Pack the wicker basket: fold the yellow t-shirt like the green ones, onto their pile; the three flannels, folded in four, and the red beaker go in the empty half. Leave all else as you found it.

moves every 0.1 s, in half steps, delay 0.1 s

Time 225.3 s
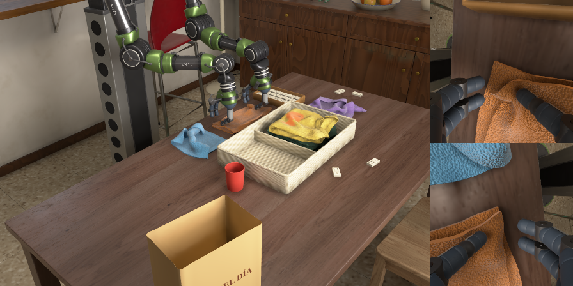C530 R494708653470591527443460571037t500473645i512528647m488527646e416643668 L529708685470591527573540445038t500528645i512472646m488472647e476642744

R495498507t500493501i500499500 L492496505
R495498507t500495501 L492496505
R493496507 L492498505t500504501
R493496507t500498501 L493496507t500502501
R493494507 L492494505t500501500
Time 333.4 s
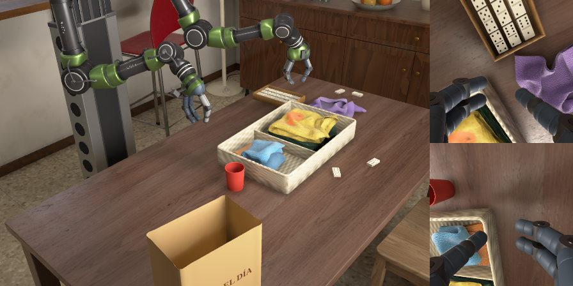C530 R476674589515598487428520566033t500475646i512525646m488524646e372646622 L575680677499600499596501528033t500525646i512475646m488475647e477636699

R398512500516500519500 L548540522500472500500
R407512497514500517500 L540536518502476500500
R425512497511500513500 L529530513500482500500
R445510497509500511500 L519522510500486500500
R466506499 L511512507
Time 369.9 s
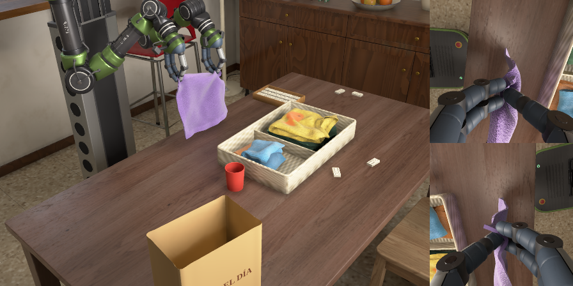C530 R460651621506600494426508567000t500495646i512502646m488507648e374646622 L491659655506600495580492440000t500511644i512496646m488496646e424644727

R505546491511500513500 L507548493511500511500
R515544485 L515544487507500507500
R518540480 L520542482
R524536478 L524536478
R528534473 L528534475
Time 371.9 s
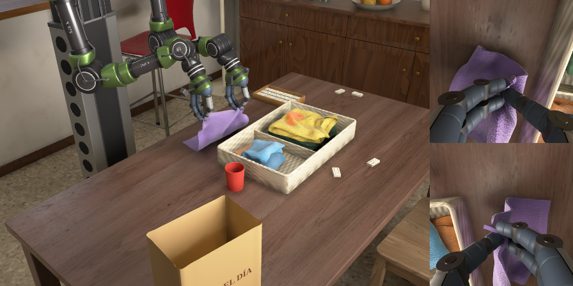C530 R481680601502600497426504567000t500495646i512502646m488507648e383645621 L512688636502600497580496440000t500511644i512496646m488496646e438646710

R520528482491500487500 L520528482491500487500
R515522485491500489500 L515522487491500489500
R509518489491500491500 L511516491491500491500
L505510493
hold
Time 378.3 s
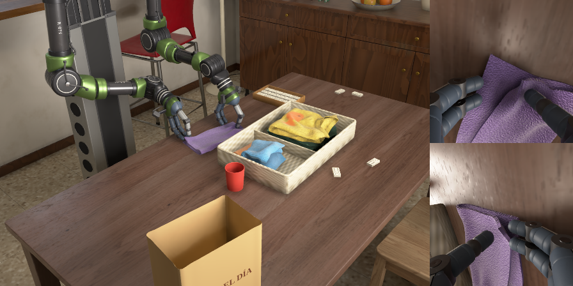C530 R462707622542579455449562560017t500483645i512517646m488516646e361645615 L504710646502600498579498439047t500535646i512471646m488470646e430645720

Lt500495500
hold
R498498502 Lt500497500
hold
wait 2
R500494498502504500500t500491500i500509500m500509500 L502498500t500494500i500504501m500504501
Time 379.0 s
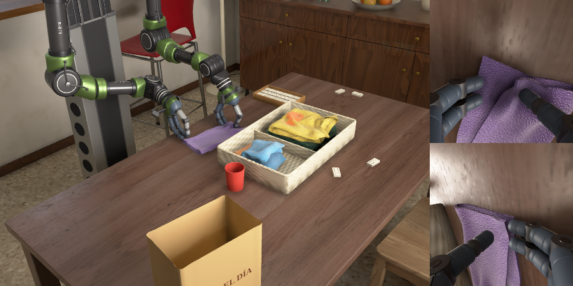C530 R462707623542579455449562560017t500483645i512517646m488516646e361645614 L504710647502600498579498439041t500529646i512471646m488471646e429645720

R500488496506506501500t500489500i500510500m500511500 L504498498i500504500m500504500
R501480494512510503500i500509500 L506496495t500495500i500505500m500505500
R501476492516514502500 L505498493t500495500i500505500m500505500
R501476490520518502500 L507498493t500495500i500505500m500505500
R501480488524522500500 L507498493t500495500i500505500m500505500
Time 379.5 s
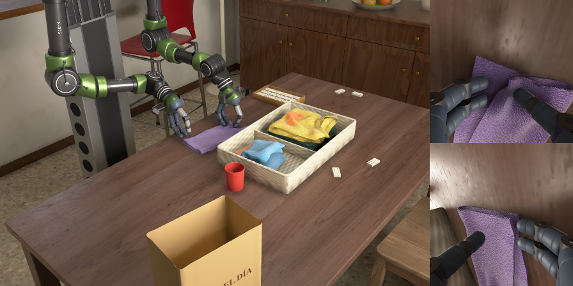C530 R462704622538582458453557567038t500472645i512527646m488527646e361645615 L505710646501600498579498439028t500522646i512477647m488477647e430645719

R501484488526524500500 L508498495t500495500i500505500m500505500
R501488488526524498500 L506498495t500495500i500505500m500505500
R501490490524524496500 L506498495t500495500i500505500m500505500
R501494490524526496500 L506498495t500495500i500505500m500505500
R501494492524526496500 L508498495t500495500i500505500m500505500
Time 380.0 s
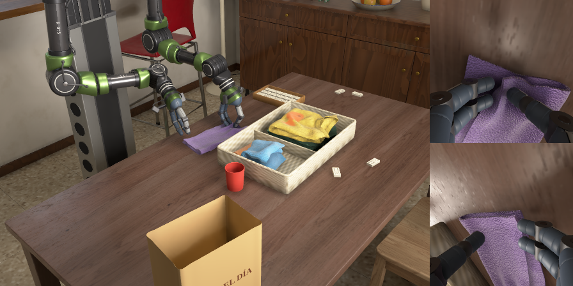C530 R462702619533588467466544583038t500472645i512527646m488527646e361645616 L506710645501600498579498439013t500514646i512484647m488484647e431645718

R501496492524526496500 L508498495t500495500i500505500m500505500
R499496492522524496500 Lt500495500i500505500m500505500
R499496494520522496500 Lt500495500i500505500m500505500
R500498496516516497500 Lt500494500i500506500m500506500
R500498498512512499500 L498500500t500493499i500507499m500507499
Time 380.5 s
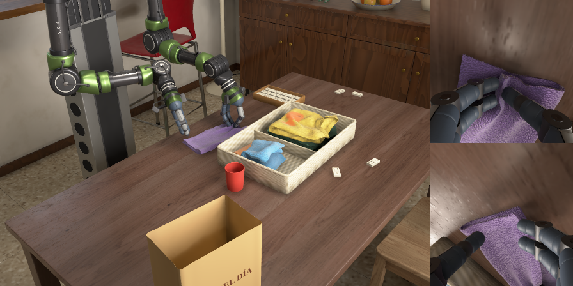C530 R462701618531592476482530594038t500472645i512527646m488527646e362645618 L508710644501600498579498439003t500509646i512489648m488489647e433646716

Lt500498499i500508499m500508499
R498498500 Lt500495498i500505498m500504498
R498498500500502500500 Lt500483492i500513494m500513494
Lt500472484i500521489m500521489
Lt500465477i500528485m500527485
R498500500 Li500527485
hold
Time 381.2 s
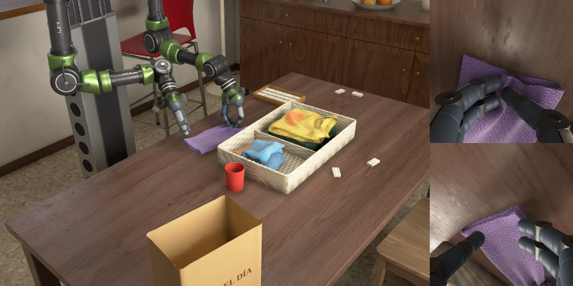C530 R463701618530593478486527595038t500472645i512527646m488527646e362645618 L508710644501600498579498439000t500508647i512491648m488492647e433646716

hold
L496496502
L495494507
L493492511
L491490515
L490490519
L488492523
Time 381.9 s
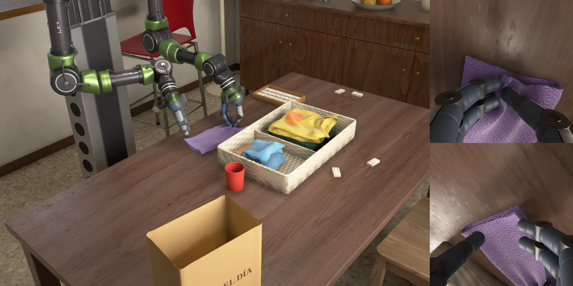C530 R463701618530593478486527595038t500472645i512527646m488527646e362645618 L507709645501600498579498439000t500508647i512491648m488492647e431645717

L486496525
L486500525
L486502523
L486506523
L490506519
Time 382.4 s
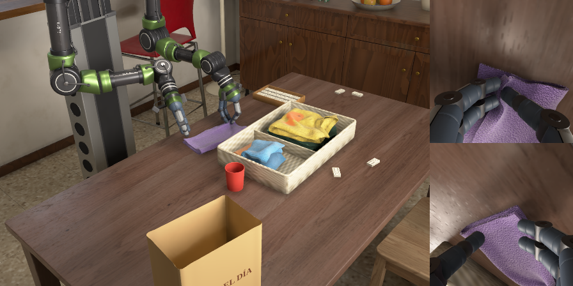C530 R463701618530593478486527595038t500472645i512527646m488527646e362645618 L505708650501600498579498439000t500508647i512491648m488492647e428645721

L491506513
L495504509502498500500
hold
hold
L498500500500500500500
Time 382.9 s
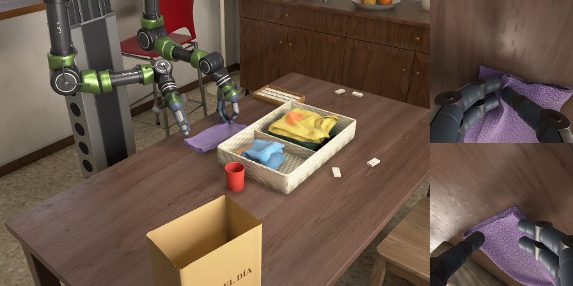C530 R463701618530593478486527595038t500472645i512527646m488527646e362645618 L503709652501600499579498439000t500508647i512491648m488492647e426645722

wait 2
L496498504t500469479i500525486m500525486
L495498507500498500500t500484490i500511493m500511493
L491498509500496500500t500507497i500492498m500492498
L491498507t500519499i500483499m500483499
L491498507498496500500t500521500i500482500m500481500
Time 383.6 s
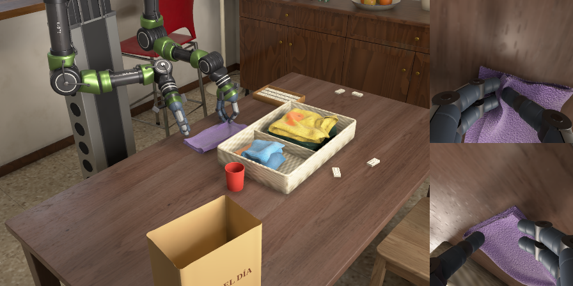C530 R463701618530593478486527595038t500472645i512527646m488527646e362645618 L503709653501600499580498440002t500509645i512490646m488490646e425644723

L491498507498494500500t500515501i500488501m500487501
L491500507500494500500t500505501m500495501
L489500507500494500500i500499500
L489500507t500499500m500501500
L491498507500496500500
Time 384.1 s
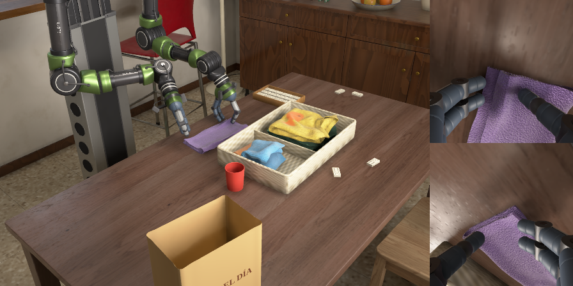C530 R463701618530593478486527595038t500472645i512527646m488527646e362645618 L501709654501600499582498443038t500528646i512474646m488473647e424644725

L492492505500494500500
L492482505500492498500
L492470505498490498500
L491460507498488498500
L493452507496484498500
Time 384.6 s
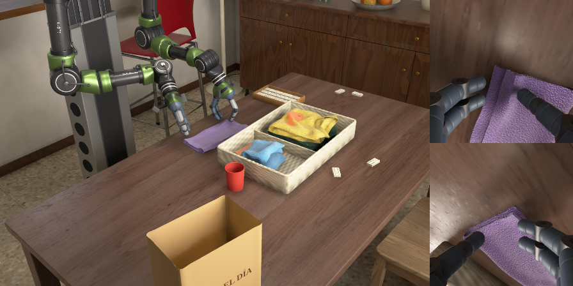C530 R463701618530593478486527595038t500472645i512527646m488527646e362645618 L499707655502600498584498446036t500527645i512474646m488474647e423644726

L497446510496480496500
L503442514496478496500
L510442521495476494500
L515444529496476496500
L517446533493476495500
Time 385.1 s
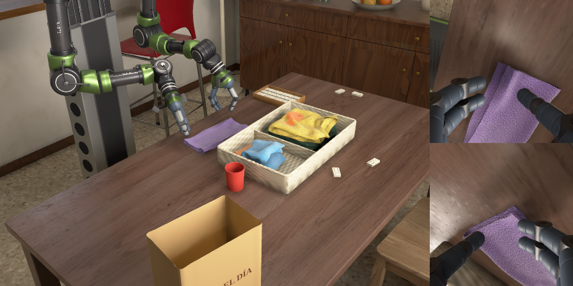C530 R462701618530593478486527595038t500472645i512527646m488527646e362645618 L500697658504600496591494458036t500527645i512474646m488474647e420643729

L519448536494478497500
L519452536496482496500
L520456540496484496500
L520458542498486496500
L518462546498488498500
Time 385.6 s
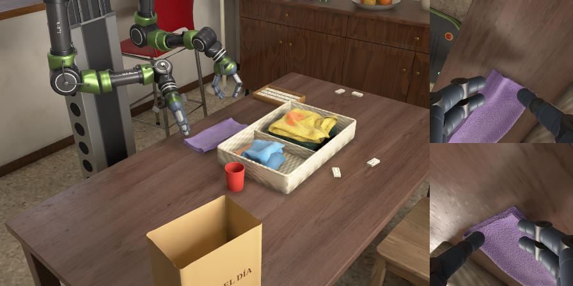C530 R462701618530593478486527595038t500472645i512527646m488527646e362645618 L504686664508599492596490473036t500527645i512474646m488474647e417642729

L519464548498488498500
L519470548496490498500
L516474547498490498500
L514480539498492498500
L509486529
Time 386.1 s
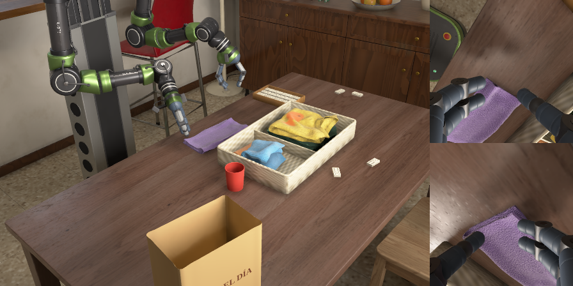C530 R462701618530593478486527595038t500472645i512527646m488527646e362645618 L508680674510599490597489481036t500527645i512474646m488474647e413642727

L506492518
L501496508500498500500
hold
hold
hold
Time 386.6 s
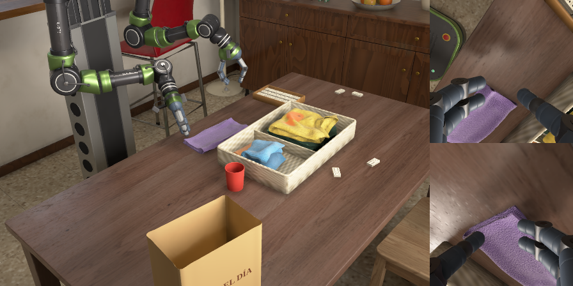C530 R462701618530593478486527595038t500472645i512527646m488527646e362645618 L510678678510599490598488484036t500527645i512474646m488474647e412641725

R500498500502504500500
R502500498506508499500
R506500495510514501500
R507500493512520501500
R511500493516526502500
R513502491518532502500
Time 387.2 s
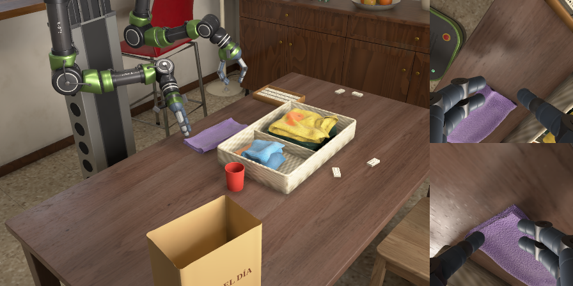C530 R463701617529594481492522597038t500472645i512527646m488527646e364645619 L509678678510599490598488484036t500527645i512474646m488474647e412641726

R513504491520534502500
R513504491520534502500
R513506491520534502500
R513504491518534504500
R513506491518536504500
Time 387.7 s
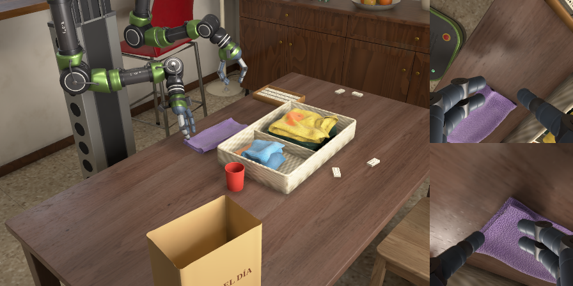C530 R466702615524596488515509598038t500472645i512527646m488527646e371646622 L509678678510599490598488484036t500527645i512474646m488474647e412641726

R513506491517536506500
R513508491515536507500
R513508491515536509500
R513510493513536509500
R513510493513536509500
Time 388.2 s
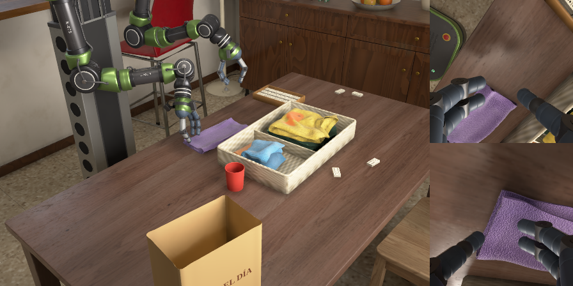C530 R469704614518598494539499592038t500472645i512527646m488527646e380645623 L510678678510599490598488484036t500527645i512474646m488474647e412641726

R513512493513536509500
R513512493513536509500
R511512493513534509500
R511512493511532507500
R508508495509524505500
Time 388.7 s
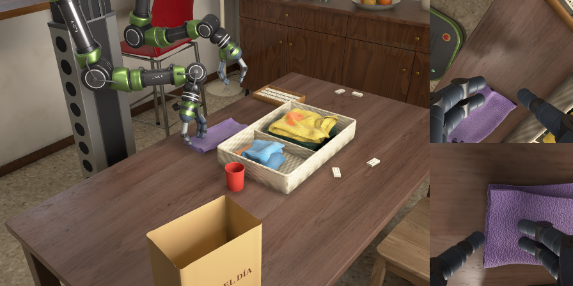C530 R472707612511599500561494579038t500472645i512527646m488527646e390644623 L510678678510599490598488484036t500527645i512474646m488474647e412641726

R506506497506518503500
hold
R500502500
R498500500500502500500
hold
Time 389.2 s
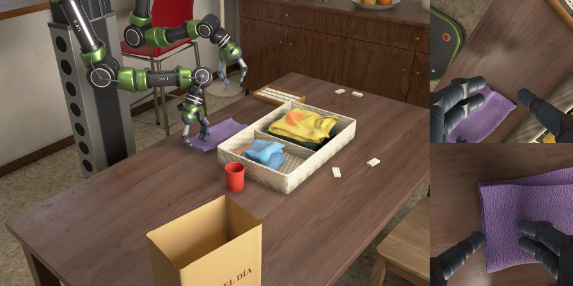C530 R473708612508600503571492570038t500472645i512527646m488527646e395643622 L510678678510599490598488484036t500527645i512474646m488474647e412641726

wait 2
R498504500
R498510500
R498514500
R500514500
R498512500
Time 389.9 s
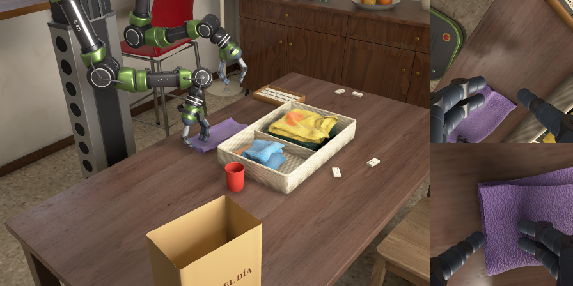C530 R473710611508600503571492570038t500472645i512527646m488527646e395643622 L510678678510599490598488484036t500527645i512474646m488474647e412641726

R498510500
hold
hold
hold
R496504498t500505500i500496500m500496500
R496504496
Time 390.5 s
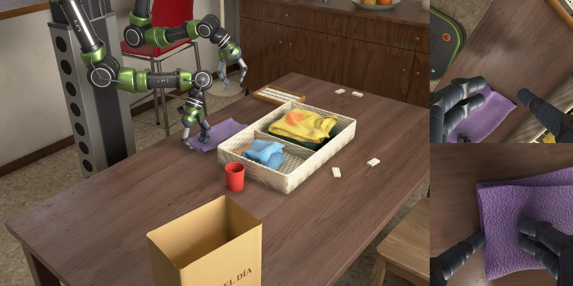C530 R473711612508600503571492570038t500472645i512527646m488527646e395643622 L509678678510599490598488484036t500527645i512474646m488474647e412641726

R493504495m500496500
R493504495t500504500i500496500m500496500
R491504495t500504500m500496500
R491504495t500504500i500496500m500495500
R491504495t500504500
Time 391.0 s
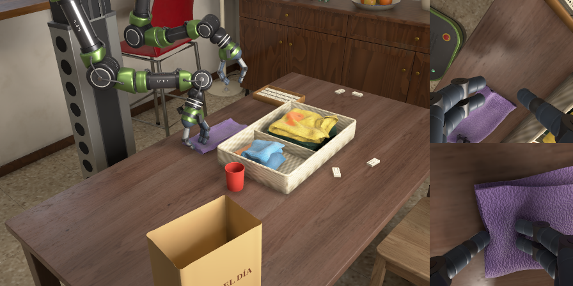C530 R473711611509600503571492570028t500478645i512524646m488524647e395643622 L510678678510599490598488484036t500527645i512474646m488474647e412641726

R491506495t500504500i500496500m500495500
R491506495t500504500m500495500
R489506493t500505500i500501501m500495500
Rt500505500m500494499
R489506493t500505500i500501500m500494499
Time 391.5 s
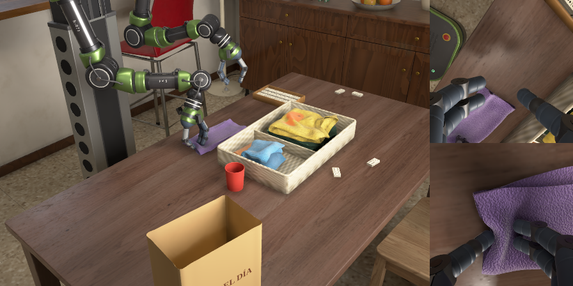C530 R472711610509600503571491570021t500484645i512522646m488521647e394643622 L510678678510599490598488484036t500527645i512474646m488474647e412641726

R489506495t500505500m500494500
R489506495t500505500m500494500
Rt500505500i500500501m500499499
Rt500505500m500499499
Rt500505500
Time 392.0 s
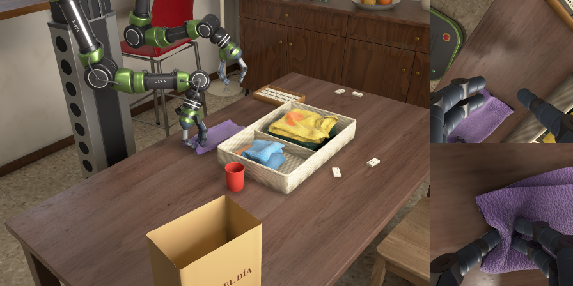C530 R471711609509600503571491570014t500491646i512524646m488519648e393644622 L510678678510599490598488484036t500527645i512474646m488474647e412641726

R494506499t500506500
Rt500504500i500499500
Rt500512494i500489497m500489497
Rt500522486i500479493m500479492
Rt500528479i500473490m500473488
